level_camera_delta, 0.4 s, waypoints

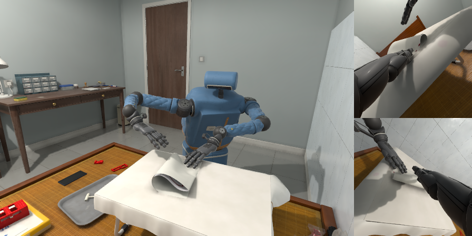R -119 413 885, 18 97 -17, 73 -24 -64, 29, tips 59 103 74, 33 143 97, 6 153 101, -21 141 101. L 112 515 877, -23 94 -25, 63 34 69, 28, tips 58 -103 74, 33 -143 97, 6 -153 101, -22 -144 97. Camera 732, 0 28 96, 100 -1 0

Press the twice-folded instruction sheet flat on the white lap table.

R540550540500500499499t501499500i500500499m500500500r500503496 L502506500503500497485t500500500i500502503m500507508r500501502
